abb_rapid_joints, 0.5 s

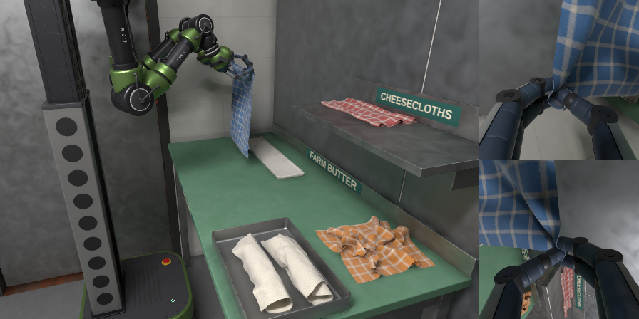R joints -28 -3 135 -13 -107 21, 525 -83 1228, 92 0 -39, 39 1 92, 0, tips 0 -3 141, 12 5 145, -12 6 144. L joints -13 -7 139 -6 -105 10, 526 157 1228, 92 0 -39, -39 0 -92, 0, tips 0 0 144, 12 -6 146, -12 -7 146. Torso joints 818. Base. Camera 103 -1269 1393, 28 88 -39, 95 -31 -1
T_ROB_R: MoveAbsJ [-27.6,-3.1,134.5,-13.0,-107.0,20.9], vmax, fine, tool0;
T_ROB_R: g_MoveTo 0.0;
T_ROB_R: Set_thumb [0.0,-2.6,141.4];
T_ROB_R: Set_index [11.5,5.5,144.9];
T_ROB_R: Set_middle [-11.5,5.5,144.1];
T_ROB_L: MoveAbsJ [-13.4,-7.0,138.5,-6.2,-105.1,10.3], vmax, fine, tool0;
T_ROB_L: g_MoveTo 0.0;
T_ROB_L: Set_thumb [0.0,0.4,144.0];
T_ROB_L: Set_index [11.5,-6.5,145.9];
T_ROB_L: Set_middle [-11.5,-7.2,146.2];
Set_torso [817.8];
Set_base [0.0,0.0,0.0];

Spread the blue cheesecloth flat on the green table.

T_ROB_R: MoveAbsJ [-22.8,5.2,125.1,-10.4,-105.6,17.6], vmax, fine, tool0;
T_ROB_R: Set_thumb [0.0,8.5,135.3];
T_ROB_R: Set_index [11.5,-5.8,139.6];
T_ROB_R: Set_middle [-11.5,-5.5,139.0];
T_ROB_L: MoveAbsJ [-10.7,2.4,128.6,-4.7,-105.2,8.5], vmax, fine, tool0;
T_ROB_L: Set_thumb [0.0,-16.5,133.6];
T_ROB_L: Set_index [11.5,8.8,138.3];
T_ROB_L: Set_middle [-11.5,8.2,139.1];
Set_base [0.0,-0.1,0.0];
